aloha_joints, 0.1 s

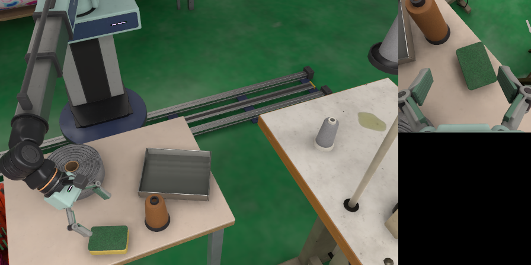R joints 16 87 157 185 40 -74 104, 910 -101 90, 40 53 -75, 80 -60 0, 96. Torso joints 508. Camera 1440 -46 941, -61 24 -75, 36 93 0
[0.281, 1.524, 0.157, 0.185, 0.703, -1.296, 1.810, 1.00, 0.508]

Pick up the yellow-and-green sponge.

[0.313, 1.522, 0.175, 0.203, 0.714, -1.407, 1.688, 1.00, 0.508]
